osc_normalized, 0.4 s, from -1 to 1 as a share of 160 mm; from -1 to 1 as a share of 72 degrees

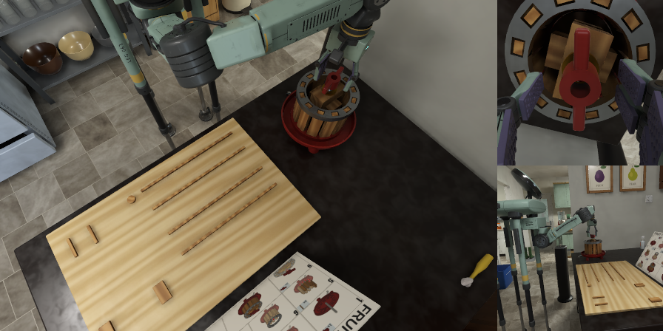R 592 338 987, 2 -2 -100, -89 -46 -1, 71. Base. Camera 938 -102 1551, -36 19 -91, 46 89 0

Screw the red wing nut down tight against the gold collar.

[-0.008, -0.030, 0.013, -0.016, 0.053, 0.007, -0.33, 0.000, 0.000, 0.000]
